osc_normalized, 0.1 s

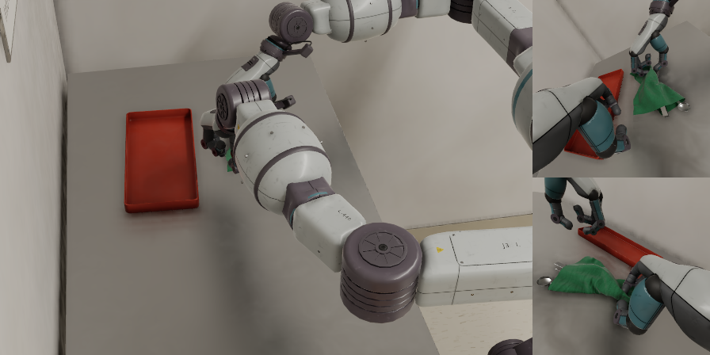R 671 -548 6, 0 22 -97, 98 18 5, 4, tips 24 40 133, 27 75 135, 9 54 86. L 745 -349 60, -2 -4 -100, -42 91 -3, 13, tips 24 -34 133, 26 -82 135, 9 -55 93. Base. Camera 873 1093 1135, -11 -78 -61, -99 15 -1

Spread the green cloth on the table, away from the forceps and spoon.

[0.012, -0.004, 0.034, -0.023, -0.013, 0.081, 0.97, -0.002, -0.020, 0.000, -0.002, 0.022, -0.001, 0.000, 0.000, 0.000, 0.000, 0.005, -0.001, -0.003, -0.005, -0.007, 0.78, 0.000, 0.000, 0.000, 0.000, 0.000, 0.000, 0.000, 0.000, 0.000, 0.000, 0.000, 0.000]
